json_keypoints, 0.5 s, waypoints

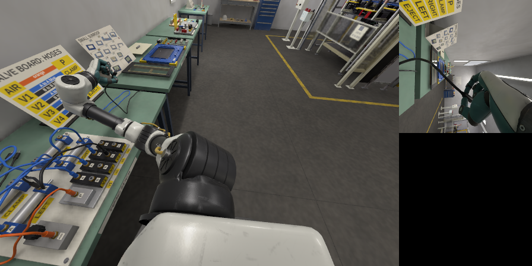R 444 -662 258, -48 -75 -45, 63 -65 42, 2, tips 18 34 106, 20 57 107, 7 45 62, -10 43 55, -22 42 50. Base. Head -85 49. Camera 18 -83 577, 3 -65 -76, -100 -9 4
{"arm": {"points": [502.5, -572.2, 311.9, 437.4, -655.3, 253.8, 451.2, -669.6, 262.8], "thumb": [17.9, 34.1, 106.2], "index": [19.7, 56.9, 107.1], "middle": [6.7, 44.9, 61.7], "ring": [-9.9, 43.3, 55.0], "little": [-22.1, 42.4, 49.9]}, "base": [0.0, 0.0, 0.000], "head": [-1.482, 0.853]}

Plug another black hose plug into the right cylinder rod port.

{"arm": {"points": [504.3, -565.6, 272.7, 450.3, -630.6, 186.8, 460.2, -646.5, 195.1], "thumb": [19.1, 42.7, 102.7], "index": [20.5, 47.9, 102.1], "middle": [6.7, 44.9, 62.7], "ring": [-9.9, 43.3, 56.0], "little": [-22.1, 42.4, 50.9]}, "base": [0.1, 0.2, -0.001]}
